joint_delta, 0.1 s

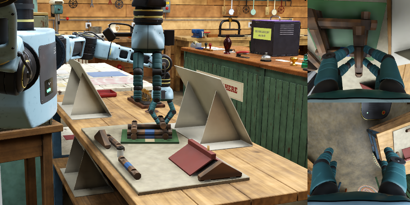R joints -8 132 29 115 -45 86 128, 377 -257 348, 0 0 -100, 0 100 0, 112, tips 19 -66 131, 19 66 131, -19 66 131, -19 -66 131. L joints 88 83 -101 80 -87 78 -1, 426 547 88, -1 -2 -100, 100 5 -1, 15, tips 19 16 129, 19 -16 129, -19 -15 130, -19 16 129. Torso joints 674. Base. Camera 384 -1210 516, 1 98 -20, 100 0 1

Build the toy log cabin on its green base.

R501501501498502502499500 L512463466416516478437485t500478488i500535477m500537475r500464477 T499 B500500500
